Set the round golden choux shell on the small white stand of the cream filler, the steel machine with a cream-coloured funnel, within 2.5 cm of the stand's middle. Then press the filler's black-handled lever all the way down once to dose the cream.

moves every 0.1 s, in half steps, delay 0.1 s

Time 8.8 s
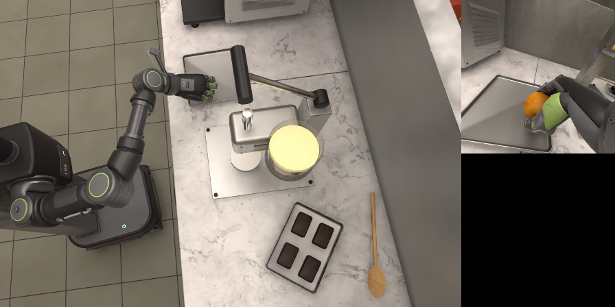C573 R470735380513590542599491488055t516514613i525584613m506586614r489581611l472581597e417701287

R504498473501504498500e507508475
R512498446501508498500e507506452
R518500422501510498500
R522498405501514498500
R524498396503516500500
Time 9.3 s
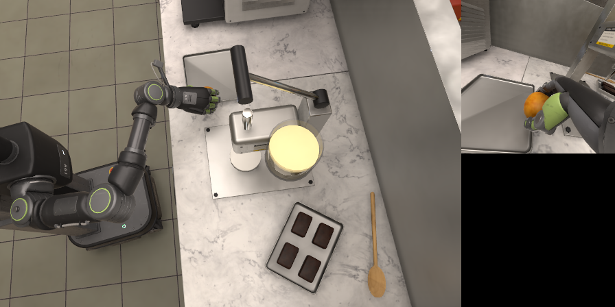C573 R473735367517589542598490481055t516514613i525584613m506586614r489580611l472581597e419701278

R524498396503514500500
R525500395501514498500
R525500395501516498500
R527498396503516500500e479516430
R531500407503514500500e480522441
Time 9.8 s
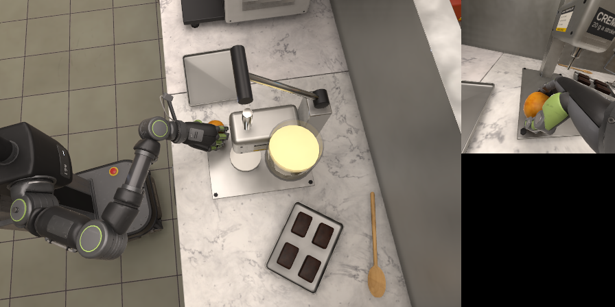C573 R481735337525588542594490467055t516514613i525584613m506586614r489580611l472581597e415702256

R537502422501512498500
R545500444501510498500
R553500463500508500500
R558502485
R560504499498502499500
